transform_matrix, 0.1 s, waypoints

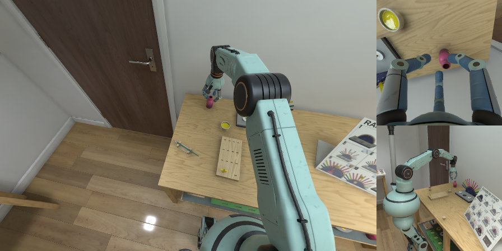R 649 217 138, 1 0 -100, 73 68 1, 38, tips 0 -27 147, 23 13 147, -23 13 147. Base. Head 12 57. Camera 38 225 756, 53 11 -84, 21 -98 0
matrix: -0.683 0.731 0.010 0.649 0.731 0.683 0.001 0.217 -0.006 0.008 -1.000 0.138; gripper: 0.038; thumb: 0.000 -0.027 0.147; index: 0.023 0.013 0.147; middle: -0.023 0.013 0.147
base: 0.000 0.000 0.000
head: 0.211 0.995

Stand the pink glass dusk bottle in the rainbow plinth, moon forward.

matrix: -0.683 0.731 0.009 0.648 0.731 0.683 0.001 0.216 -0.005 0.007 -1.000 0.138; thumb: 0.000 -0.027 0.146; index: 0.024 0.013 0.146; middle: -0.024 0.014 0.146
base: 0.046 0.009 0.000
head: 0.209 0.993
